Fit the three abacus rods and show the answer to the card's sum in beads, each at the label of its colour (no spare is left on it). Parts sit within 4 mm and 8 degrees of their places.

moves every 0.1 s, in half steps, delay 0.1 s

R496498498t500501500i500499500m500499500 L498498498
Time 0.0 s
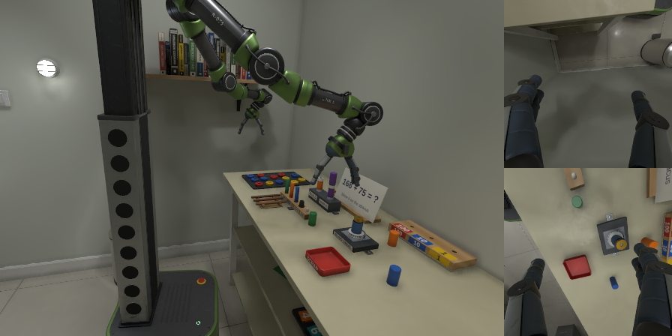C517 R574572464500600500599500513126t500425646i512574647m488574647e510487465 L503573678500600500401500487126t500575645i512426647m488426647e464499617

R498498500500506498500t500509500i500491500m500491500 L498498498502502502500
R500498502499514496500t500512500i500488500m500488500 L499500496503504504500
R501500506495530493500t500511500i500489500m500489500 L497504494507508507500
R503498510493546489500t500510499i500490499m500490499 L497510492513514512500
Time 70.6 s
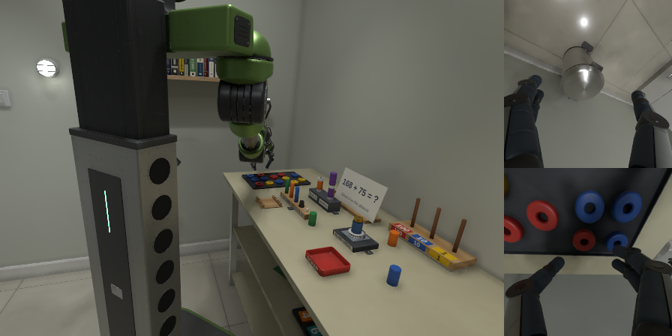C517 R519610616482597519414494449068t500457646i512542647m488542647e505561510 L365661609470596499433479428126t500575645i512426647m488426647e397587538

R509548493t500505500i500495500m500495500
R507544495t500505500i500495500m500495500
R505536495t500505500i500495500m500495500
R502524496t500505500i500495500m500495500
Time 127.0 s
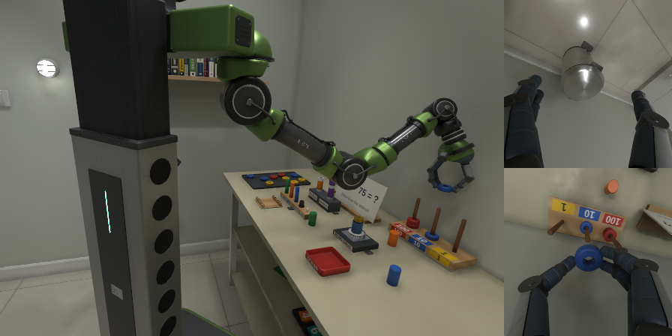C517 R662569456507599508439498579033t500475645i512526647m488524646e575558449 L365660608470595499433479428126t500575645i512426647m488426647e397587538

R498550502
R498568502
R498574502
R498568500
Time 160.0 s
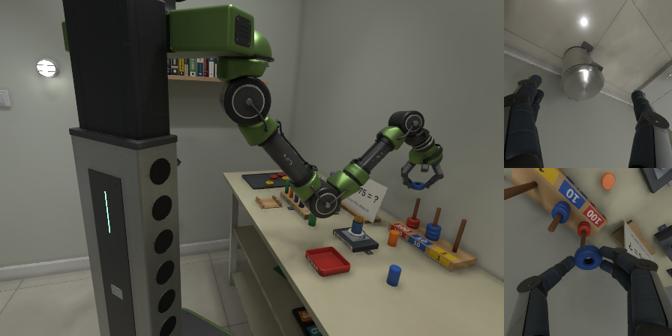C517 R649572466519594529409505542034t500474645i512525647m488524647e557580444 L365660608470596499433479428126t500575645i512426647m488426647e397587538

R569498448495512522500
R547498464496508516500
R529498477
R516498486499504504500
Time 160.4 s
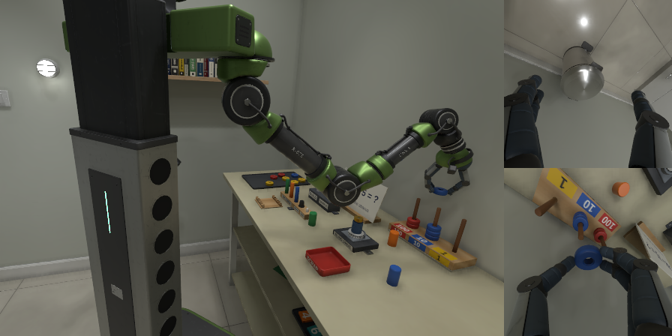C517 R660573457509596526412495548034t500474645i512525647m488524647e569568441 L365660608470595499433479428126t500575645i512426647m488426647e397587538

R509498491500502502500
hold
R501498496
hold
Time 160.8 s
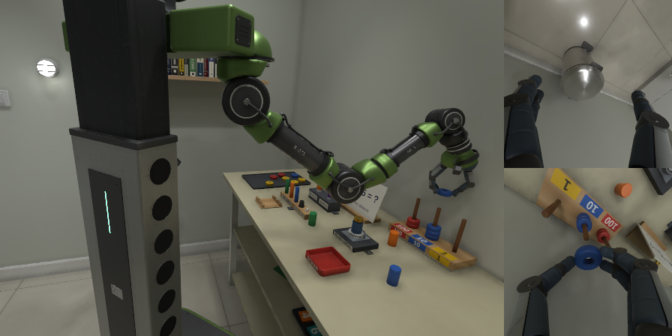C517 R662573456507596526413494549034t500474645i512525647m488524647e571566441 L365660608470595499433479428126t500575645i512426647m488426647e397587538

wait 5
R496498501
hold
hold
hold
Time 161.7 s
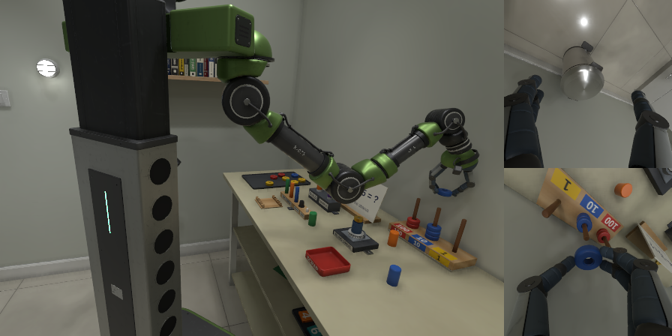C517 R662573456508596525413494549034t500474645i512525647m488524647e571566441 L365660608470595499433479428126t500575645i512426647m488426647e397587538

hold
R496508498
R496522499
R496544499
R496558499
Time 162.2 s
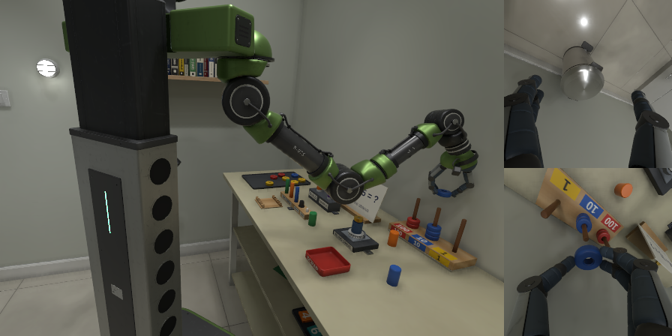C517 R662574456508596525413494549034t500474645i512525647m488524647e570566441 L365660608470595499433479428126t500575645i512426647m488426647e397587538

R496560499
R496556498
R498558498
R500562498
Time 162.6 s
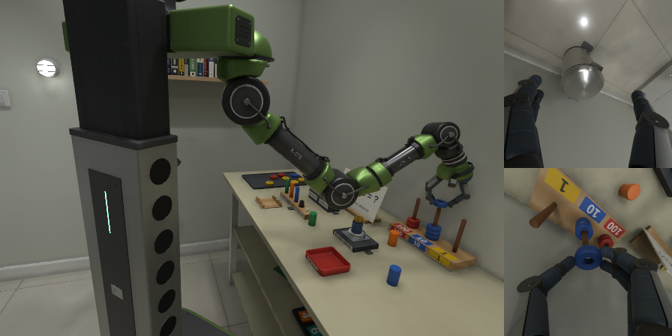C517 R661585456508596525413494549034t500474645i512525647m488524647e566572440 L365660608470595499433479428126t500575645i512426647m488426647e397587538

R500570498
R500572498
R498564498
R498546498
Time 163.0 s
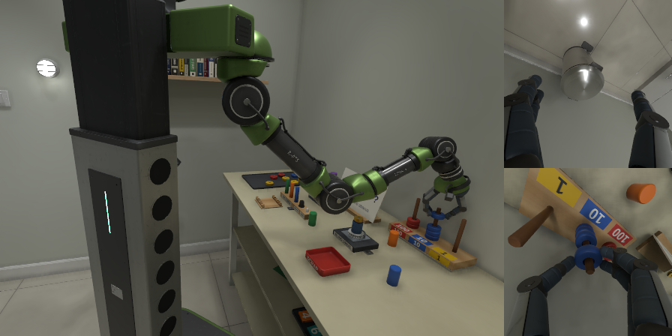C517 R662595456507596525413494549034t500474645i512525647m488524647e564574440 L365660608470595499433479428126t500575645i512426647m488426647e397587538

R498524500
R498510500
hold
hold
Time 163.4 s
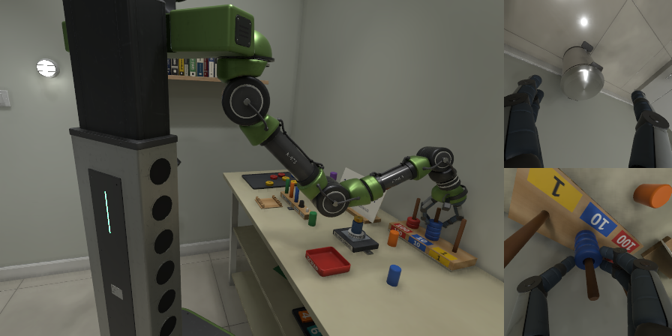C517 R662601456508596525413494549034t500474645i512525647m488524647e562576440 L365660608470595499433479428126t500575645i512426647m488426647e397587538

Rt500507498i500493498m500492497
R498494498t500502499i500498499m500497499
R497482496t500499500i500501500m500501500
R493466491t500498500i500503500m500503500
R480438485501500494500t500497500i500504500m500504500
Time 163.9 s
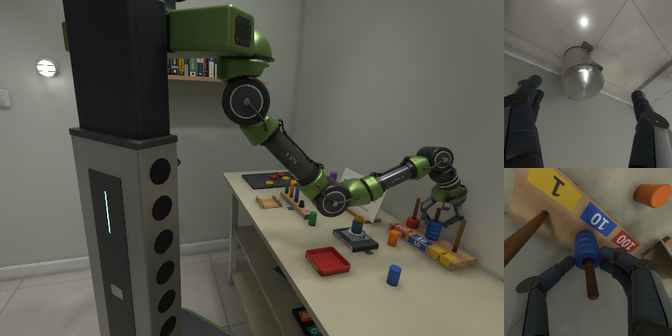C517 R662601456508596525413494549036t500472645i512525646m488524647e562576440 L365660608470595499433479428126t500575645i512426647m488426647e397587538

R466414484502498488500t500496500i500504500m500504500
R450394500503496478500t500489500i500512500m500513500
R440388525504492468500t500485500i500516500m500517500
R434394556507488465500m500514500
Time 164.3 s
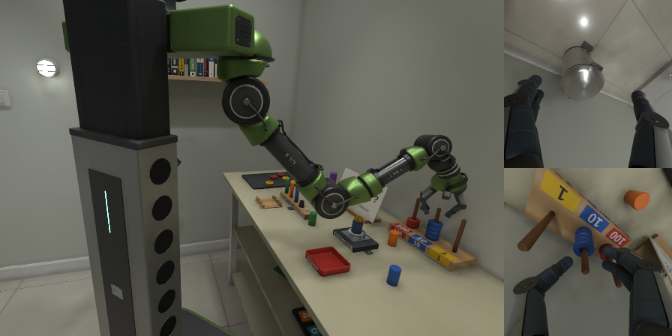C517 R658588454513596526412499548046t500467645i512531647m488530647e560578439 L365660608470595499433479428126t500575645i512426647m488426647e397587538

R434404578507484463500i500508500
R434412590506480467500
R435416597506478469500
R437416599508476471500
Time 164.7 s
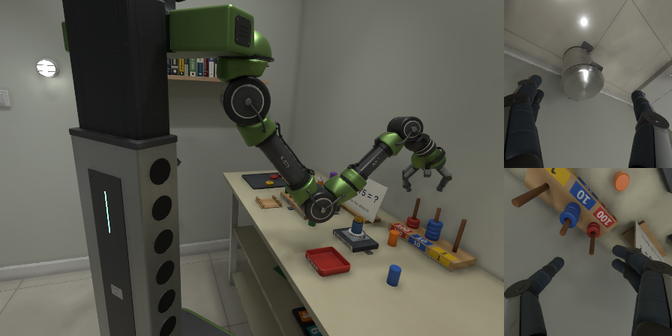C517 R646570468532589532410518540071t500455645i512544647m488543647e552584444 L365661608470595499433479428126t500575645i512426647m488426647e397587539

R437418599507476473500
R437420599509474475500
R435426601509474477500
R431438602509474479500
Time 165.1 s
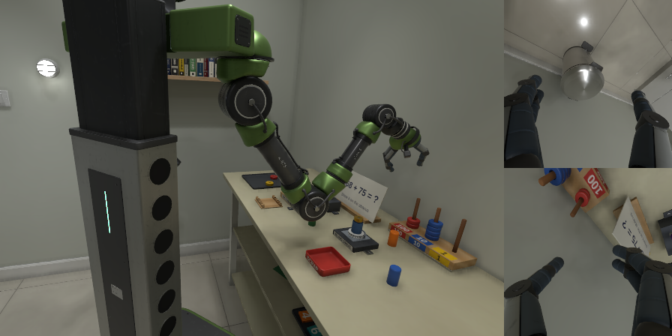C517 R638558482540583539409530530072t500455645i512544647m488544647e549585449 L365660609470595499433479428126t500575645i512426647m488426647e397587539

R424452605506472483500
R416474606505472489500
R412494606503470492500
R408514603501470496500
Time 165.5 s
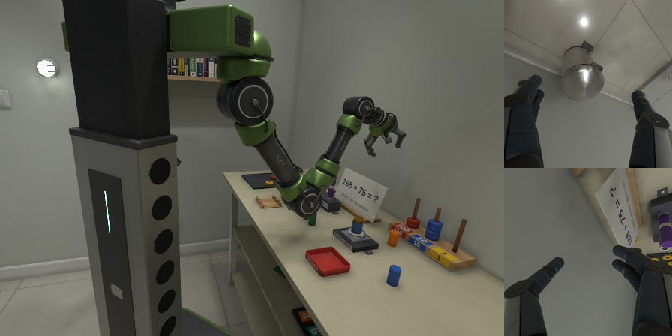C517 R626549500542577548409539517072t500455645i512544647m488544647e545586456 L365661609470595499433479428126t500575645i512426647m488426647e397587538

R407526601500470500500
R407532599498470502500
R407536599498470504500
R407538599496470503500
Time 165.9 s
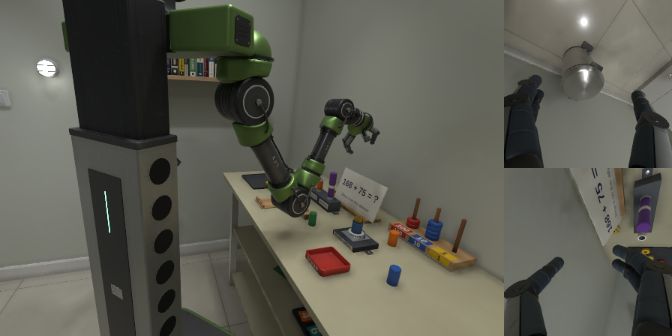C517 R608553520533577555408540500072t500455645i512544647m488544647e535590461 L365661609470596499433479428126t500575645i512426647m488426647e397587538

R407538599495470505500
R407538597493470505500
R409538597493470507500
R407540595493470507500
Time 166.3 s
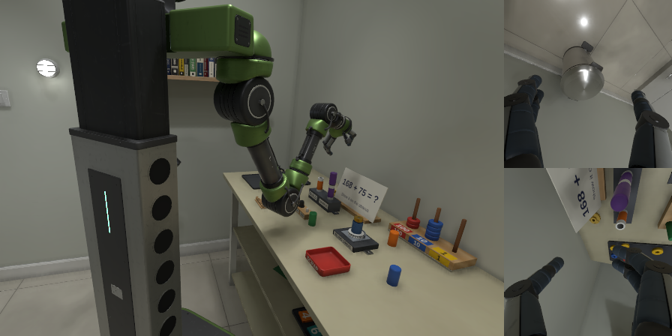C517 R593560537522579557409537483072t500455645i512544647m488544647e528591465 L365661609470596499433479428126t500575645i512426647m488426647e397587538

R406546593491472507500
R404552589489472509500
R405560583487472508500
R406566577487472510500
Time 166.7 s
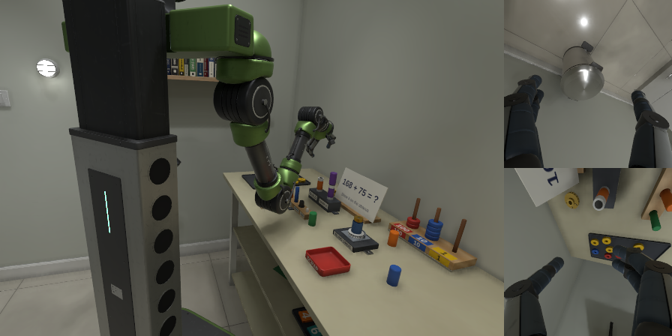C517 R579567551511583555411533468072t500455645i512544647m488544647e524591469 L365661609470596499433479428126t500575645i512426647m488426647e397587538

R404574573485474510500
R405578569483476510500
R405580567483476510500
R405578567481476510500
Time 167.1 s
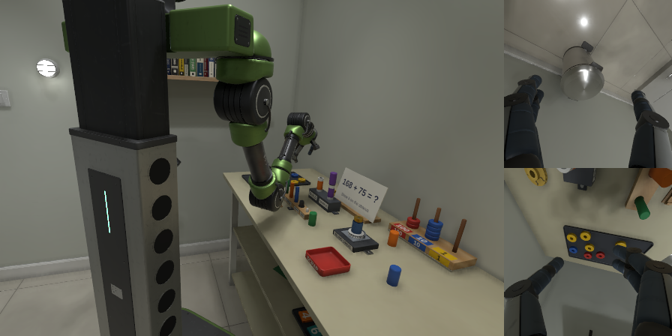C517 R561581565497588547416523451072t500455645i512544647m488544647e517591472 L365661609470596499433479428126t500575645i512426647m488426647e397587538

R405578567479476509500
R405580567477476509500
R407580565475478509500
R416578560474480511500
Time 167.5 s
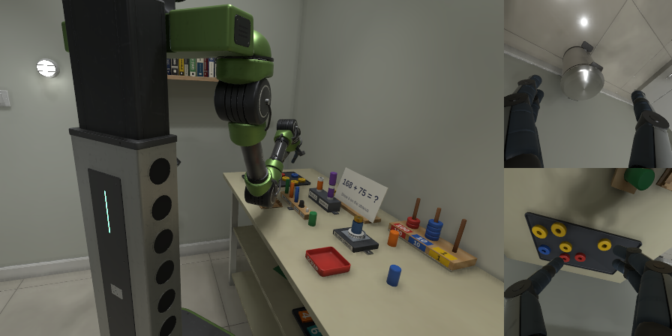C517 R547592575488593536422513439072t500455645i512544647m488544647e514590476 L365661609470596499433479428126t500575645i512426647m488426647e397587538

R427572551475484509500
R447558538479488507500
R465542522483492506500
R482526512
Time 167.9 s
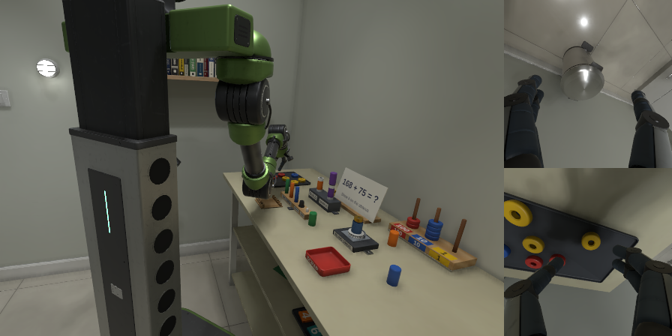C517 R534605584480596520428499430072t500455645i512544647m488544647e511586484 L365661609470596499433479428126t500575645i512426647m488426647e397587538

R489518505494498503500
hold
R498504500
hold
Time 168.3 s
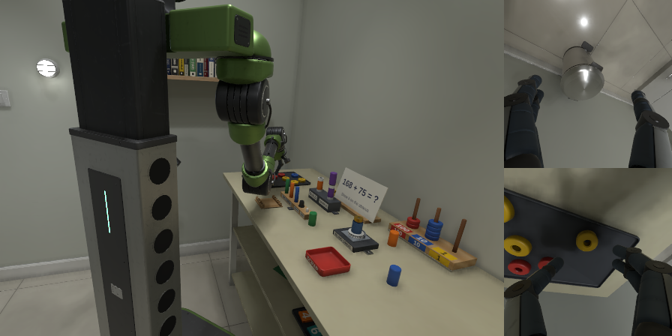C517 R531609586477596514430494429072t500455645i512544647m488544647e511584487 L365661609470596499433479428126t500575645i512426647m488426647e397587538

R500500498
hold
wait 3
R504498497
hold
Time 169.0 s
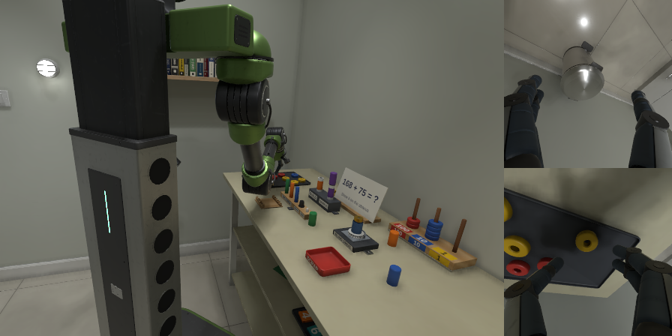C517 R531610586477596514430494429072t500455645i512544647m488544647e511584487 L365661609470596499433479428126t500575645i512426647m488426647e397587538

hold
hold
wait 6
R499514496500498500500t500506501i500495500m500495500
R499528496
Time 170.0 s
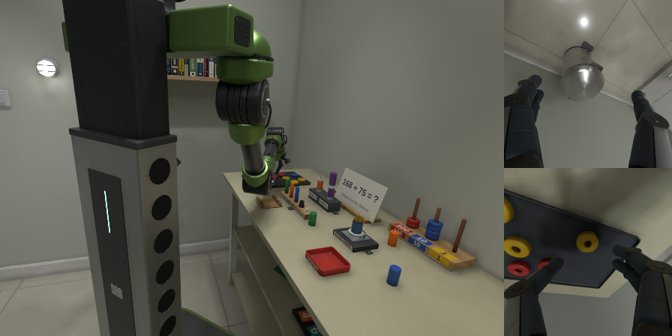C517 R531610586477596514430494429072t500455645i512544647m488544647e511584486 L365661609470596499433479428126t500575645i512426647m488426647e397587538

R499542496i500495500
R499546496t500505500i500495500m500495500
R499544496t500505500i500495500m500495500
R499536496t500505500i500495500m500495500
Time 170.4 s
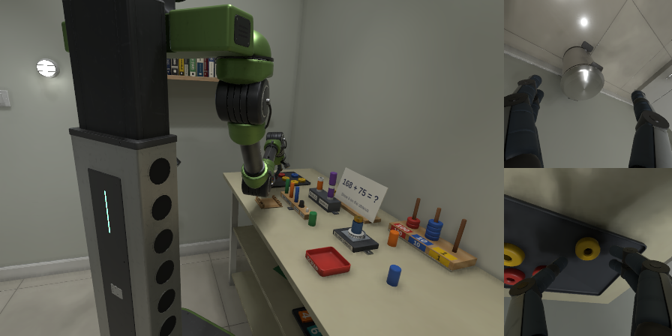C517 R531616586477596514430494429059t500462646i512538647m488538647e510585485 L365661609470596499433479428126t500575645i512426647m488426647e397587538

R500524498500500498500t500505500i500495500m500495500
R500514498t500505500i500495500m500495500
R500506498t500505500i500495500m500495500
Rt500506500i500495500m500494500
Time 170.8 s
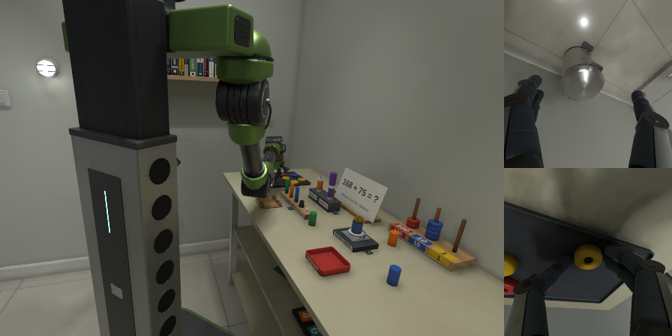C517 R531620586478597514430495428047t500468646i512532647m488532647e510586484 L365661609470596499433479428126t500575645i512426647m488426647e397587538

Rt500506500i500495500m500494500
Rt500506500i500495500m500494500
Rt500506500i500495500m500494500
R501500496t500501500i500495500m500499500
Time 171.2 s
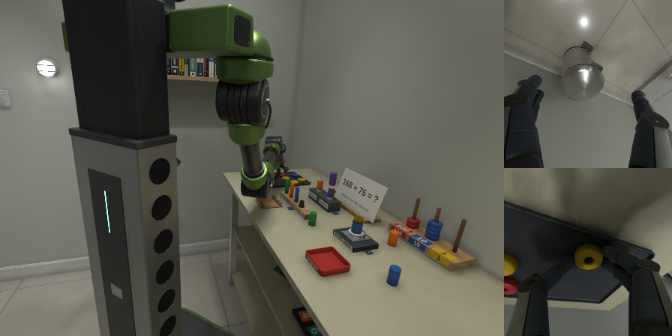C517 R531620586478597514430495428037t500473646i512527647m488527647e510586484 L365661609470596499433479428126t500575645i512426647m488426647e397587538

R501488496t500502499i500499499m500498499
R502476496t500506498i500497499m500495498
R502474496t500510497i500495498m500492498
Ri500494499
hold
